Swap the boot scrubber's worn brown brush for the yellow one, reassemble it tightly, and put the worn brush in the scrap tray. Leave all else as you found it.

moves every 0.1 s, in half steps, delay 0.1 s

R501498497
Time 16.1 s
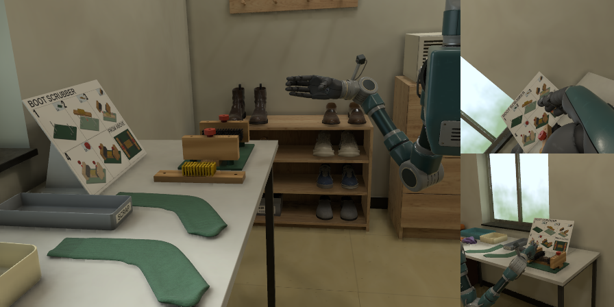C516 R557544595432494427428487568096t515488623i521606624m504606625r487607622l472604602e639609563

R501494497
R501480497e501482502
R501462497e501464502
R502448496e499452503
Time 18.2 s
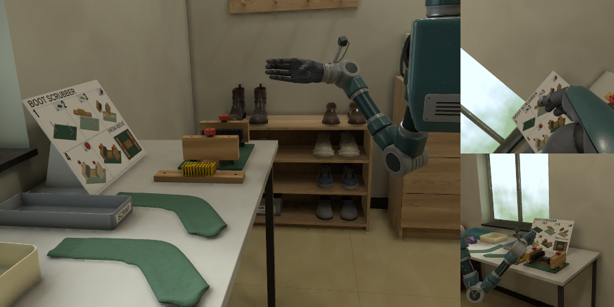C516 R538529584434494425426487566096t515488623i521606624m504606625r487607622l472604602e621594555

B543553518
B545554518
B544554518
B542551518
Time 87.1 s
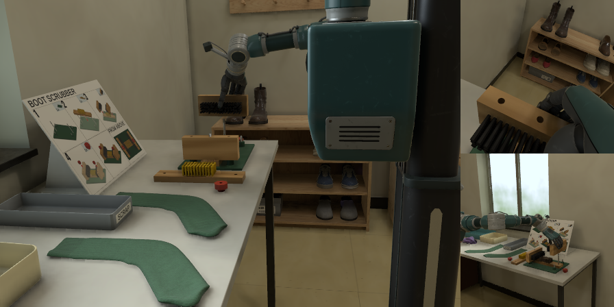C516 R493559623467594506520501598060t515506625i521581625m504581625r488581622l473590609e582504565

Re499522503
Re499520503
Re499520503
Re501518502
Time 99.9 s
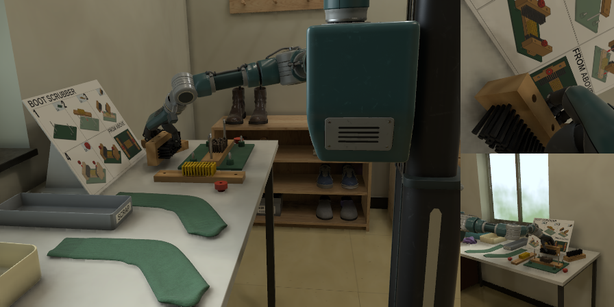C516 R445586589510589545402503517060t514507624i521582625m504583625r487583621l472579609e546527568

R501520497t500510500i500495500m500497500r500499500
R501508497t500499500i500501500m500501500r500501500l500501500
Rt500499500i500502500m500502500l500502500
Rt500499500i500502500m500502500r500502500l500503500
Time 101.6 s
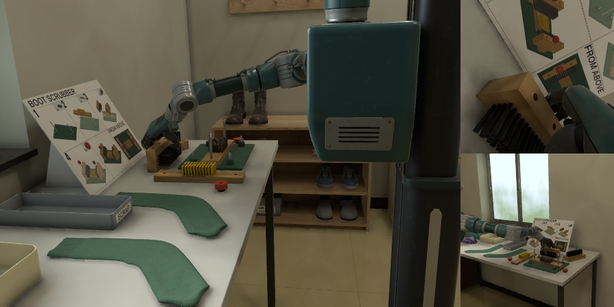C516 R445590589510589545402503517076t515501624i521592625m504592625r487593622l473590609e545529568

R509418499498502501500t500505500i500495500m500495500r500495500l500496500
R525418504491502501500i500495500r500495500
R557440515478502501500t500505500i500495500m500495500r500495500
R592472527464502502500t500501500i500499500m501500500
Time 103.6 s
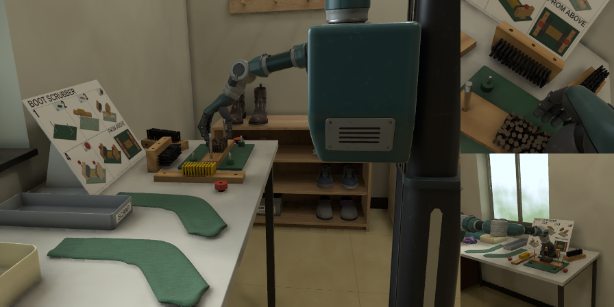C516 R488584600507599488402509519059t515510624i521584625m504584625r487585622l473585609e579514566

R502520496t500504500i500495500m500495500r500495500l500494500
R502510496t500504500i500495500m500495500r500495500l500494500
Rt500504500i500495500m500495500r500495500l500494500
R501500497t500504500i500495500m500495500r500495500l500494500
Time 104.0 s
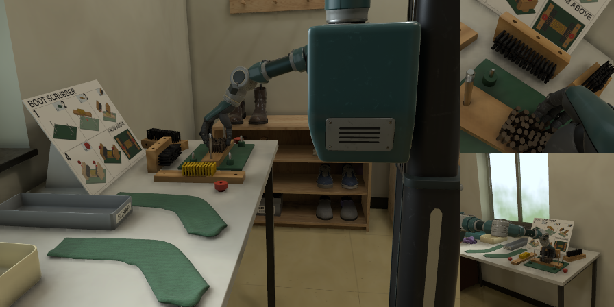C516 R488589600507599488402509519048t515515625i521577625m504578626r487578622l473577609e578515567

Rt500504500i501500500m500499500r500495500l500495500
Rt500506499i500497499m500498499r500495500l500499500
Rt501520496i500491498m500495498r500498500
Rt502532491i499484496m500491497r500496499l500499500
Rt503534490i499483497m500491498r501495499l500498500
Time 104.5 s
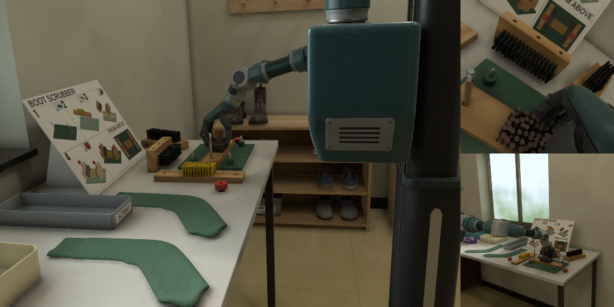C516 R488589600507599489402509518041t515518624i521574625m504575625r487575622l473573609e578515567

Rt503534489i499482496m500489497
R502498499500502500500i500482496
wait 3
R502494496500500500500
R502488496500498500500
R501476497500496500500
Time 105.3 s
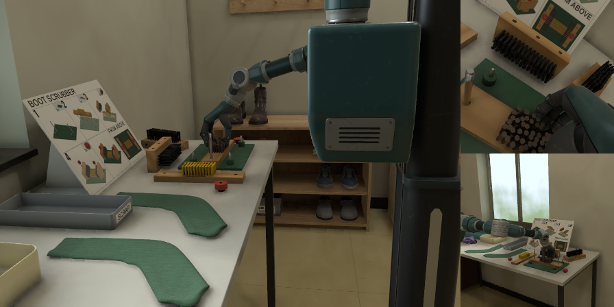C516 R488589600506599489402508518040t515519624i521574625m504575625r488575622l473573609e578515567

R501462497500496500500
R501448497
R501440497
R501442497
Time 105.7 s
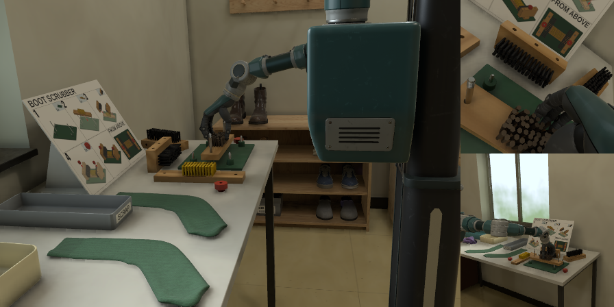C516 R488583600507599489402508516040t516519624i521574625m504575625r488574622l473573609e579514566

R501452497
R501466497
R502476499
R501480497
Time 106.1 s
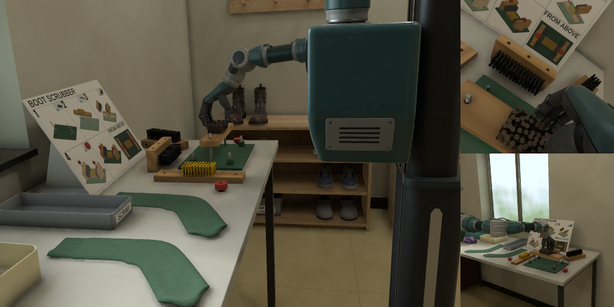C516 R488573600506599488402508516040t516519624i521574625m504575625r488574622l473573609e581513566

R500480496t501533490i499481496l501498500
R501480495
R502480499
R502480499
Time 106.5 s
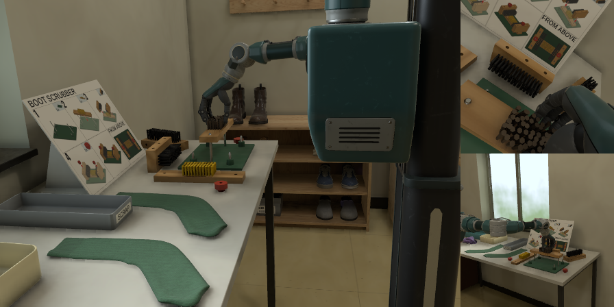C516 R487570600507599488402508516040t516519624i520574625m504574625r488574622l473572609e581513566

R501480495
R501476495
R501468497
R502460499t500533490m501490498r500495499
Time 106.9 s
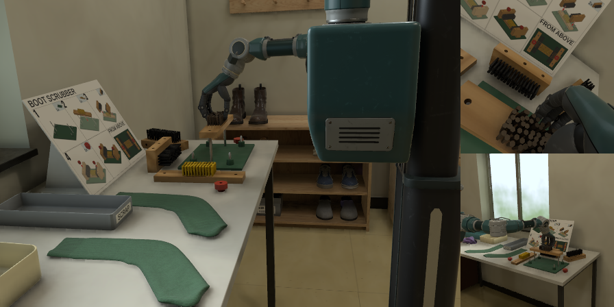C516 R487566600507599488402508516040t516519624i520574625m503574625r488574622l473572609e581513566

R502460499
R501472497
hold
hold
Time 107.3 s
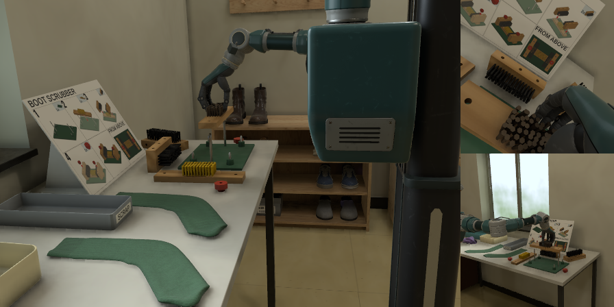C516 R488559600507599488402508516040t516519624i520574625m504574626r487574622l473572609e581513566

hold
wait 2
R480490470500510500500
R456484440500522500500
R437480416500532500500t499533489r500495499
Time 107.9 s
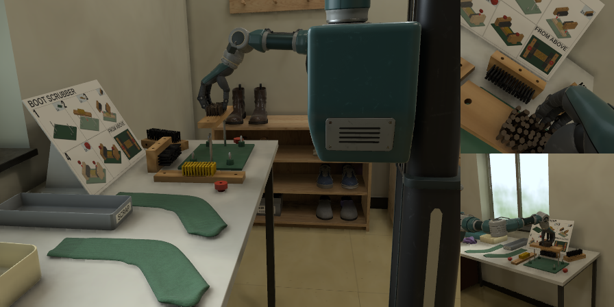C516 R486559599506599488402508518040t516519624i520574625m504574626r487574622l473572609e581513566

R434482411500536500500
R432484408501536502500
R430486409501536502500
R430486409500536500500
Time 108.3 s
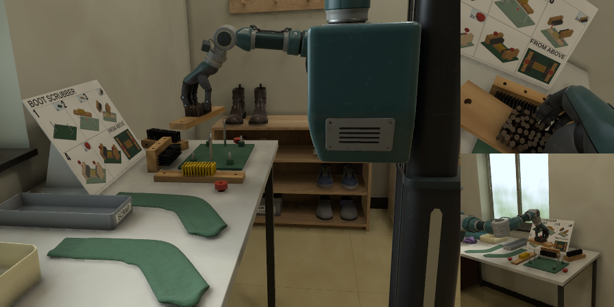C516 R472555581503599488409508541040t516519624i520574625m504574626r487574622l473572609e575515568

R430484409498536501500e414520511
R432482408498536501500e404512505
R432482408500536500500e395512499
R432484408500536500500
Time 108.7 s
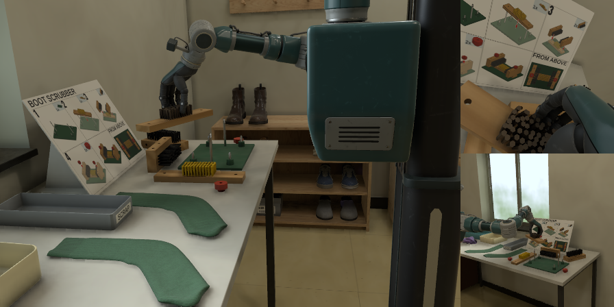C516 R457553563500599487423508563040t516519624i520574625m504574626r487574622l473572609e557519569

R430486409500538500500
R430486409499538503500
R431486406501536502500
R432484408500536500500
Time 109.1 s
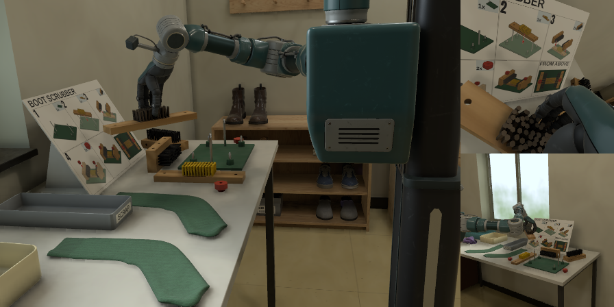C516 R442550544496599488442507581040t516519624i520574625m504574626r487574622l473572609e532521566

R432484408500536500500t498533489e379492436
R432486408500536500500e391468432
R432486408500536500500
R432484408501536502500
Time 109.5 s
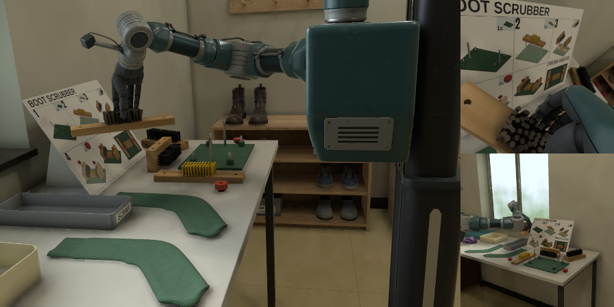C516 R428547526493599489465507593040t515519624i520574625m504574626r487574622l473572609e507519553

R431488406501536502500
R432498408501536502500
R433510409500534500500
R441530419500532500500
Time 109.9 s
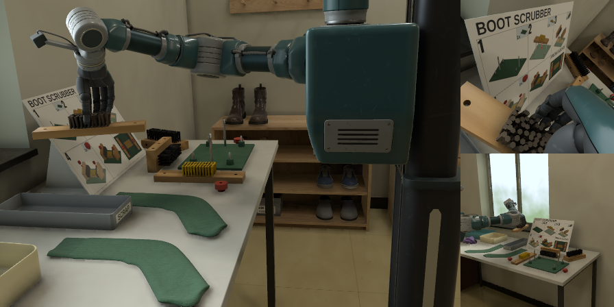C516 R413546507490599492490507599040t515519624i520574625m504574626r487574622l473573609e486516532

R447550429501528502500
R461570449501522502500
R474582464501514502500t500534490l499498500
R488588479501508502500e490488471
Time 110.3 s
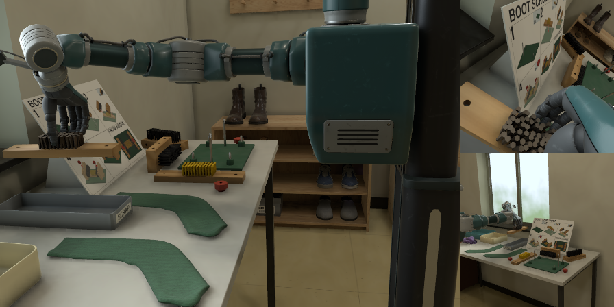C516 R401555492489599495510506599040t515519624i520574625m504574626r487574622l473573609e476518510

R496588489
R499572498
R502562496497500499500e495498487
R502530499e498476492
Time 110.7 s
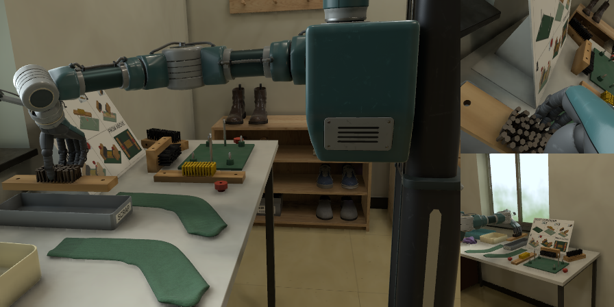C516 R399574490488599496514506599040t515519624i520574625m504574626r487574622l472572609e475520506

R503504501
hold
hold
hold
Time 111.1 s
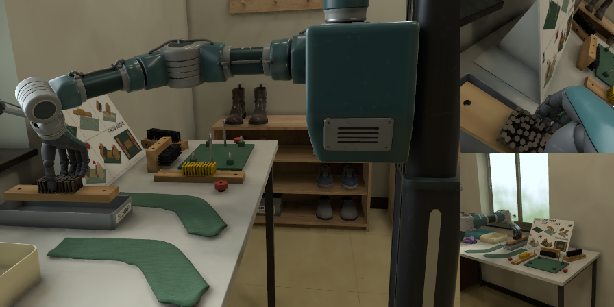C516 R399578490488599495514507599040t515519624i520574625m504574626r487574622l472572609e475517505

hold
R497514495502504499500
R495532491503506501500
R495544491
R500542496r501494498l501497500
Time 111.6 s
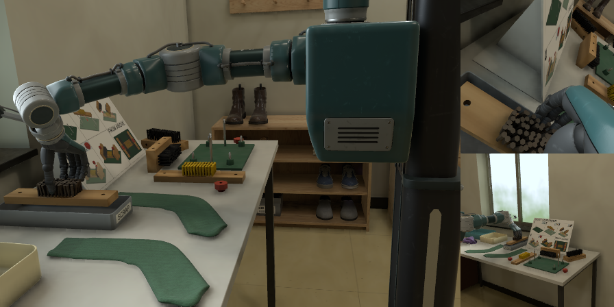C516 R398581489488599496516506598040t515519624i520574625m504574626r487574622l472572609e474519502

R502540499500502500500
R503534498t500526493i500487497m501493498r501496499l501498500
R503522498t500509499i500496500m500498500r500499500l500499500
R502510499t500499500i500501500m500501500r500501500l499501500
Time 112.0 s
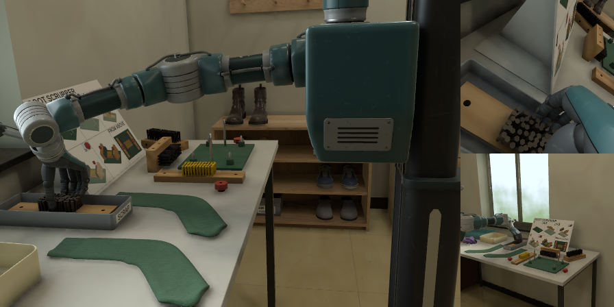C516 R398590489488599496518506598040t515518624i520574625m504574626r488573621l473572609e474524500

Ri500501500m500502500r499502500l499502500
Rt499499500i500502500m500502500r500503500l499503500
Rt500499500i500502500m500503500r500503500l500503500
R503498498t500494500i500506500m500505500r500505500l500507500
